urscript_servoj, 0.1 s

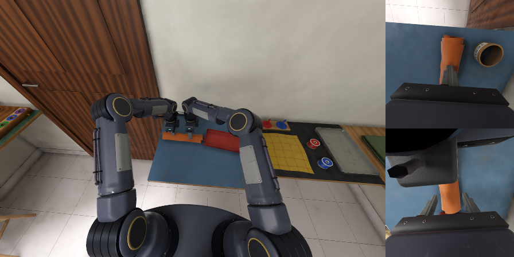R joints -16 77 22 50 -43 70 -44, 588 64 61, 0 0 -100, 100 -2 0, 62. L joints 4 58 10 73 -35 56 -67, 586 175 49, 0 0 -100, 100 -2 0, 0. Torso joints 516. Base. Camera 51 7 746, 64 5 -77, 8 -100 0
servoj([-0.2856, 1.3356, 0.3833, 0.8809, -0.7490, 1.2172, -0.7729]) # right
rq_move(111) # right
servoj([0.0650, 1.0132, 0.1803, 1.2711, -0.6187, 0.9705, -1.1774]) # left
rq_move(255) # left
set_torso([0.516])
set_base([0.000, 0.000, 0.0000])

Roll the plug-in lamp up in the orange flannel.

servoj([-0.2859, 1.3373, 0.3836, 0.8790, -0.7483, 1.2183, -0.7737]) # right
rq_move(84) # right
servoj([0.0657, 1.0146, 0.1802, 1.2708, -0.6184, 0.9704, -1.1778]) # left
set_base([0.000, 0.000, 0.0005])
